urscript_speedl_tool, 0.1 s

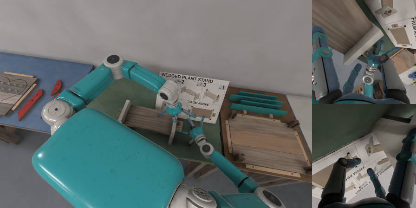R 227 802 428, -29 25 93, -31 -94 16, 24, tips 0 -19 123, 100 0 104, 0 19 123, -95 0 110. L 126 671 385, 29 96 -6, 19 0 98, 21, tips 0 17 123, 96 0 108, 0 -17 123, -96 0 109. Base. Camera 878, 2 82 57, 100 -2 0

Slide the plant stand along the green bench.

speedl(in_tool([0.017, 0.005, 0.006, 0.03, 0.01, 0.05]), a=5) # right
rq_move(206) # right
set_thumb([0.000, 0.000, 0.000]) # right
set_index([0.000, 0.000, 0.000]) # right
set_middle([0.000, 0.000, 0.000]) # right
set_ring([0.000, 0.000, 0.000]) # right
speedl(in_tool([0.023, 0.002, -0.005, 0.03, 0.06, 0.04]), a=5) # left
rq_move(214) # left
set_thumb([0.000, 0.000, 0.000]) # left
set_index([0.000, 0.000, 0.000]) # left
set_middle([0.000, 0.000, 0.000]) # left
set_ring([0.000, 0.000, 0.000]) # left
set_base([0.000, 0.000, 0.00])
